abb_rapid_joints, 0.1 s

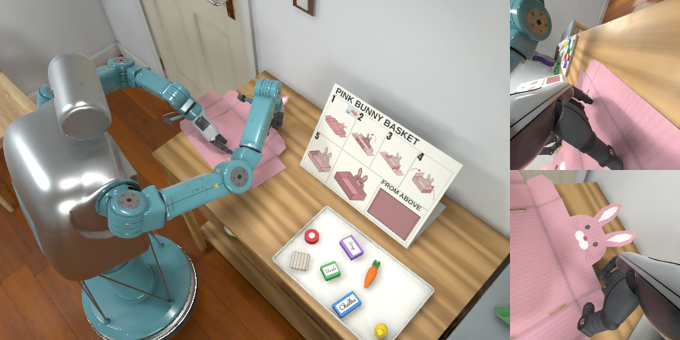R joints 84 7 -45 58 45 -98 10, 644 -108 37, -38 -18 -91, 83 37 -42, 31, tips 16 16 107, 15 82 108, 6 44 75. L joints 77 29 -73 115 53 -60 -16, 505 -7 12, 42 -1 -91, 1 100 -1, 74, tips 15 14 122, 16 -107 123, 6 -44 74. Torso joints 157. Base. Camera 109 -930 1268, 27 49 -83, 80 -59 -8
T_ROB_R: MoveAbsJ [84.5,7.4,-45.1,58.5,44.8,-98.2,9.6], vmax, fine, tool0;
T_ROB_R: g_MoveTo 31.4;
T_ROB_R: Set_thumb [15.7,16.3,107.0];
T_ROB_R: Set_index [15.3,81.7,108.0];
T_ROB_R: Set_middle [6.2,43.7,74.6];
T_ROB_L: MoveAbsJ [77.3,29.4,-73.2,115.3,53.5,-60.2,-16.5], vmax, fine, tool0;
T_ROB_L: g_MoveTo 74.2;
T_ROB_L: Set_thumb [15.4,13.9,122.5];
T_ROB_L: Set_index [16.4,-107.1,123.1];
T_ROB_L: Set_middle [6.0,-43.7,74.3];
Set_torso [156.8];
Set_base [0.0,0.0,0.0];

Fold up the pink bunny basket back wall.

T_ROB_R: MoveAbsJ [88.3,6.2,-48.7,54.2,49.5,-101.8,9.8], vmax, fine, tool0;
T_ROB_R: g_MoveTo 26.5;
T_ROB_R: Set_thumb [15.6,16.1,106.9];
T_ROB_R: Set_index [17.3,70.6,105.4];
T_ROB_R: Set_middle [6.0,43.6,74.1];
T_ROB_L: MoveAbsJ [76.4,29.2,-74.1,113.9,53.3,-59.3,-17.3], vmax, fine, tool0;
T_ROB_L: g_MoveTo 59.2;
T_ROB_L: Set_thumb [23.4,1.6,125.5];
T_ROB_L: Set_index [21.3,-104.4,124.7];
T_ROB_L: Set_middle [6.0,-43.7,74.2];
Set_torso [155.7];
Set_base [-0.1,0.1,0.0];
